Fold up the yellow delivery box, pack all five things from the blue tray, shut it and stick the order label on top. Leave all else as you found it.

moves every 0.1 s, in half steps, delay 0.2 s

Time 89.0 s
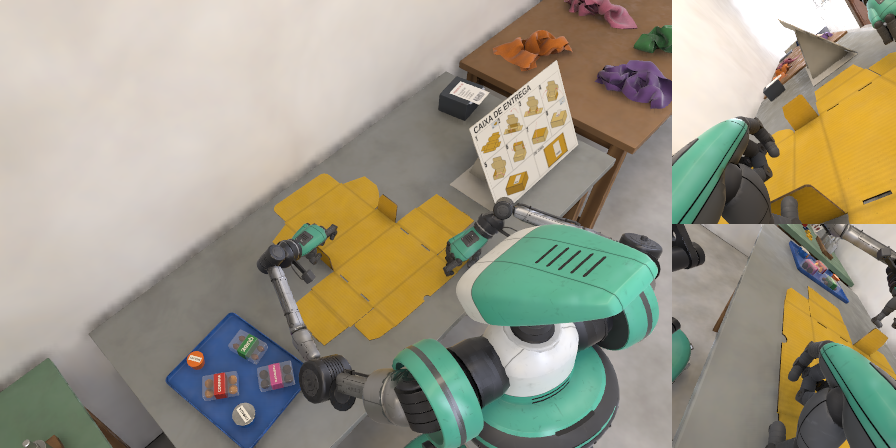C552 R561842473488599494413487452030t516516607i516578608m506544574r490540566l479539559e660799450 L470826482527591531440541431028t515483606i516422607m506457574r490460566l478461560e473804379

R508500541500488500500 L542516389483506514500
R508500541500488500500 L557526393487506510500
R508500541500490500500 L565532395488506508500
R508500541500490500500 L571534398489508507500
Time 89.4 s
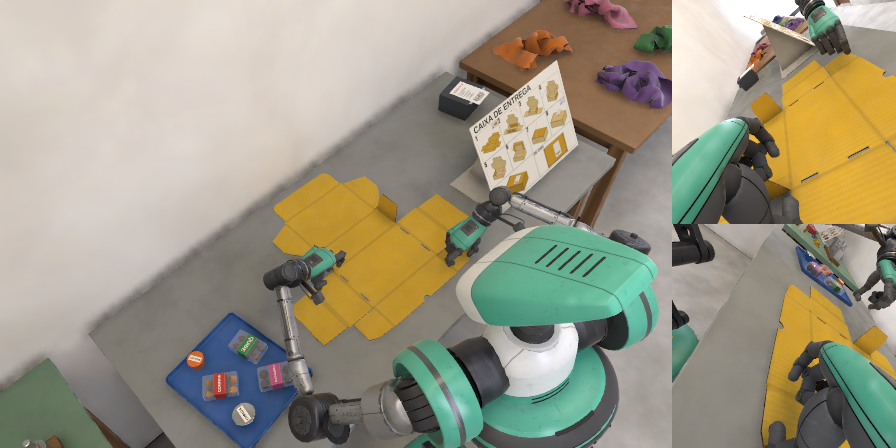C552 R563842482489599492418486445030t516516607i516578608m506544574r490540566l479539559e654800453 L476827459517597519435526429029t516483607i516422607m506457574r490460566l478461560e468807359

R506500542500490500500 L571536401490508505500e502486402
R506502539500490500500 L565540408492506506500
R505500522 L547556438493504505500
R502500507501498498500 L529568472
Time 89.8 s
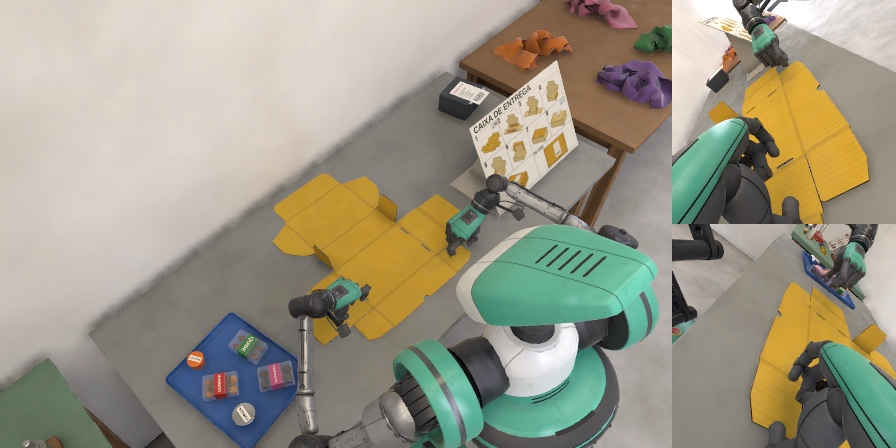C552 R564842491489599491422485439030t516516607i516578608m506544574r490540566l479539559e648799457 L491835437512599512430517430029t516484607i516422607m506457574r490460566l478461560e468807337

L515546492
hold
R500500500500500500500
hold
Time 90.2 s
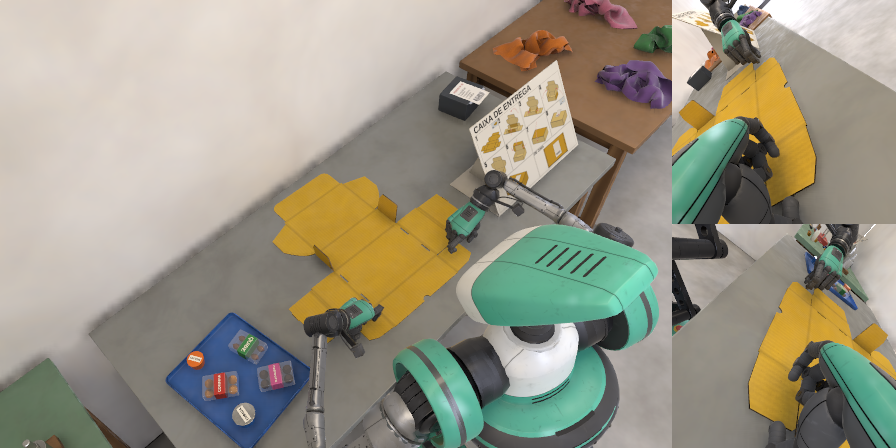C552 R565842493489599491423486437030t516516607i516578608m506544574r490540566l479539559e645799458 L496845430511599510429515431029t516484607i516422607m506457574r490460566l478461560e471807328

L500502500
R500508500 L499506502
R502518501 L499510502
R502522501 L502512501499502502500
R502520501 L502512501
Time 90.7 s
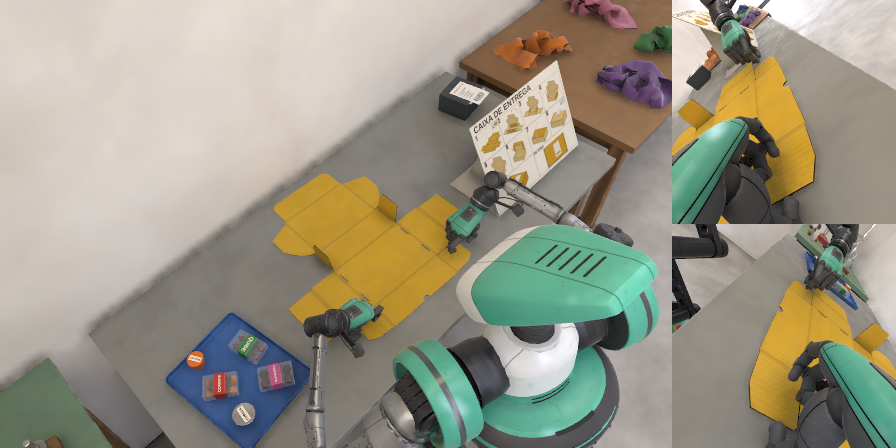C552 R565844493489599491424486437030t516516607i516578608m506544574r490540566l479539559e645799458 L496846431511599510429514431029t516484607i516422607m506457574r490460566l478461560e471807329

R502512501 L502508501
R500504500
hold
Lt500501500
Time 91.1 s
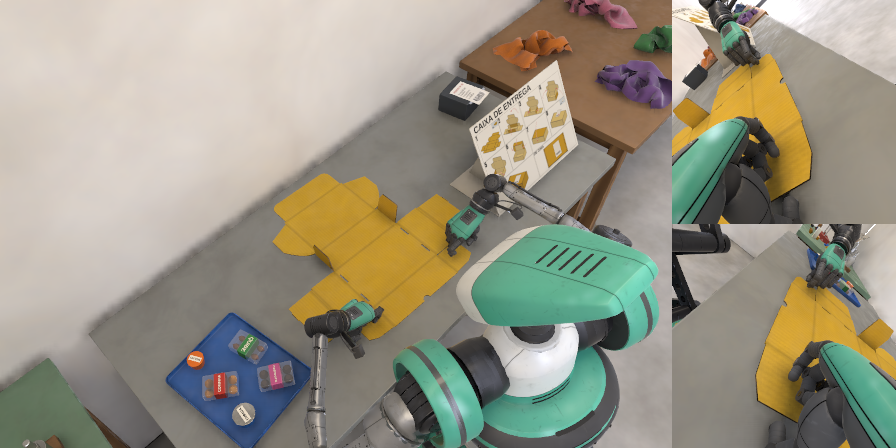C552 R565847494489599491423486437030t516516607i516578608m506544574r490540566l479539559e645800457 L496848431510599509428514432029t516483607i516422607m506457574r490460566l478461560e471808329

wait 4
R498502499
R495502496 L505502504
R491502492 L508502509
R488502490 L509502511t500501500
R489504488 L511502509
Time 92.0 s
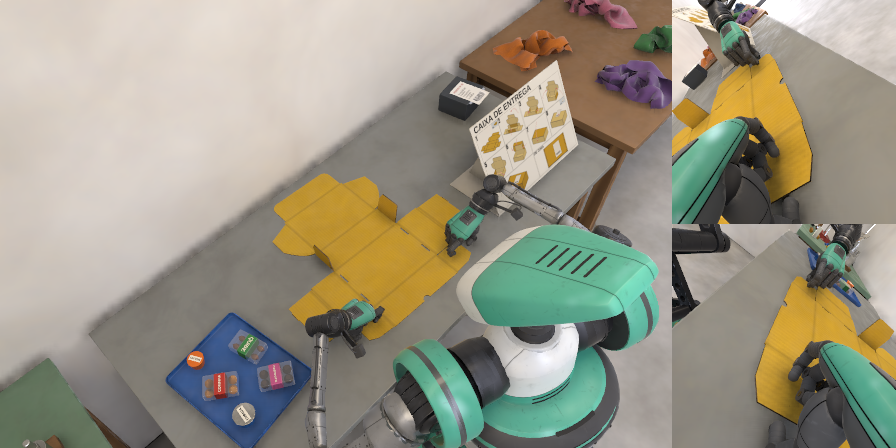C552 R565847493490599491423487437030t516516607i516578608m506544574r490540566l479539559e645800457 L497848431510599509428513432029t516484607i516422607m506457574r490460566l478461560e471808330

R491504489 L511502509
R489502488 L509502508
R493502478499504502500 L499502502501504498500t500499500
R493504465499508502500t500502500 L490504497501510498500
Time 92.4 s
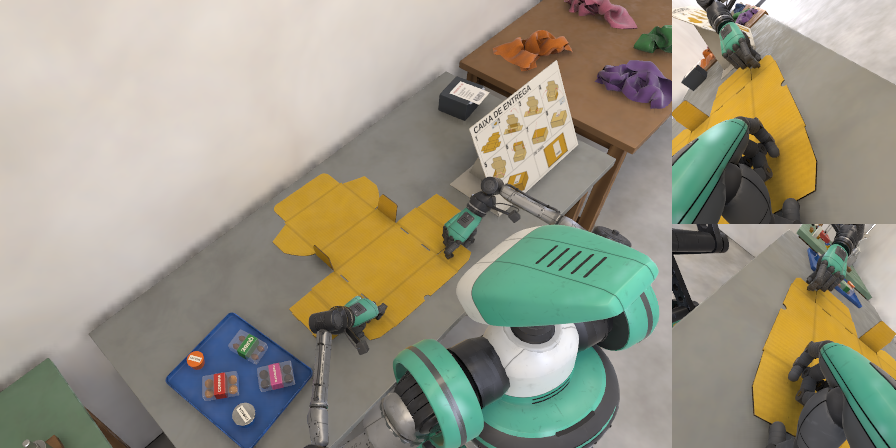C552 R563847491490599492423487437030t516516607i516578608m506544574r490540566l479539559e644801457 L499848433510599509428513432030t516485607i516422607m506457574r490460566l478461560e472809332

R494504458497510500500t501503499 L482504493500512500500t500497499
R494504455497512500500t501504499 L482502493500512500500t499497499
R494504455499512502500 L481502494501512498500
R494502455499510502500t502505499 L483500496501512498500t498496499
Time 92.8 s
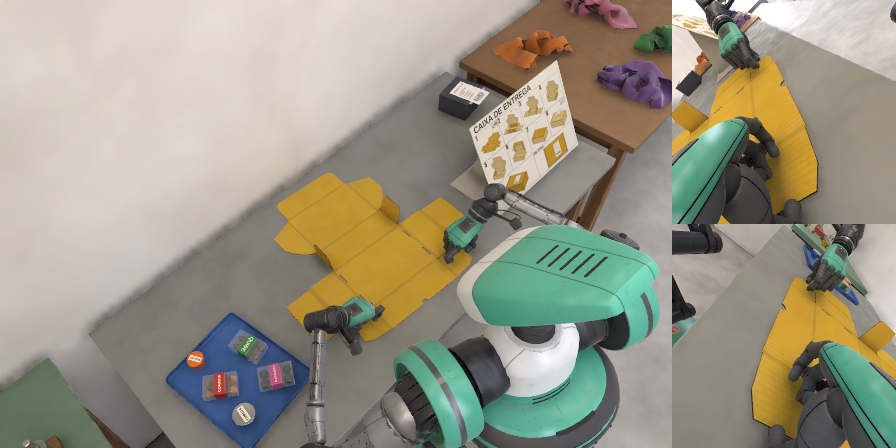C552 R562846486490599492419487442033t515513608i516578608m506544574r490540566l479539559e649801455 L496848432510599508424513436031t517486607i516422607m506457574r490460566l478461560e471808332

R494502455499510502500 L484502494500512497500
R492502457499512502500t501506498 L487502494500512497500
R491502455496512502500 L487502494500512500500t499495498
R491502455496510502500 L485500496501512498500
